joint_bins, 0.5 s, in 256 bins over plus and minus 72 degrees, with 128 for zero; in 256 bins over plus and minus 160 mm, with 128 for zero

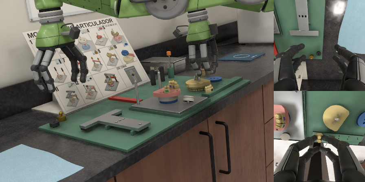R joints -32 -21 82 46 123 146 -124, 405 17 87, -8 -2 -100, 15 -99 1, 9, tips 19 -12 146, 18 13 146, -18 5 146, -18 -6 145. L joints 25 23 51 37 124 143 10, 569 421 144, 0 0 -100, -2 100 0, 80, tips 18 48 147, 18 -48 147, -18 -48 147, -18 48 146. Torso joints 805. Base. Camera -199 929 327, 68 -68 -25, -72 -68 -13

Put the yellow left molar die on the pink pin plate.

112 176 97 110 133 121 149 0 128 128 128 128 128 128 128 128 128 128 128 128 128 128 128 128 128 128 128 163 128 128 128 128 128 128 128 128 128 128 128 128 128 128 128 128
